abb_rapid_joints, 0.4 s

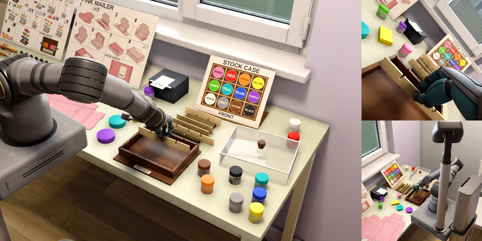R joints 93 67 53 123 38 -12 -116, 414 -176 57, 7 -1 -100, 99 12 7, 0, tips 13 33 104, 18 44 105, 3 44 105. Torso joints 583. Base. Camera -404 -874 894, 64 50 -58, 62 -78 2
MoveAbsJ [93.3,66.9,52.6,122.9,37.7,-12.1,-116.4], vmax, fine, tool0;
g_MoveTo 0.0;
Set_thumb [12.7,33.3,104.0];
Set_index [18.0,44.1,104.9];
Set_middle [2.8,44.4,104.9];
Set_torso [582.8];
Set_base [0.0,0.0,0.0];

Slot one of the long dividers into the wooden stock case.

MoveAbsJ [93.2,69.8,51.9,121.8,35.8,-13.0,-116.7], vmax, fine, tool0;
Set_thumb [15.7,60.4,90.0];
Set_index [16.0,27.0,95.9];
Set_middle [3.9,35.3,99.9];
Set_base [0.1,0.0,0.0];
